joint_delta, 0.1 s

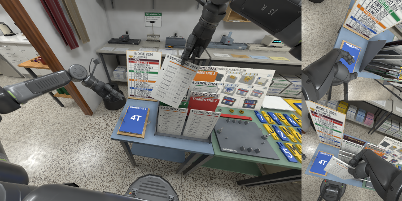R joints 114 25 -84 74 -78 94 -110, 500 -63 415, -36 33 -87, 89 -15 -42, 0, tips 14 40 124, 23 53 126, 6 54 125, -10 42 56, -22 41 51. L joints 90 68 -94 96 121 -61 75, 459 239 213, -22 -90 -38, -58 -19 79, 33, tips 15 -23 125, 24 -71 125, 7 -71 125, -10 -40 66, -21 -39 60. Torso joints 375. Base. Head 8 45. Camera 74 13 600, 70 10 -71, 14 -99 0

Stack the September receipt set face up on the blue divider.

R463463507509530481579500t502521491i498489495m499491495r500500501l501499501 L493490539498546502419499t500500500i500501500m500500501r500500500l500500500 B500500500
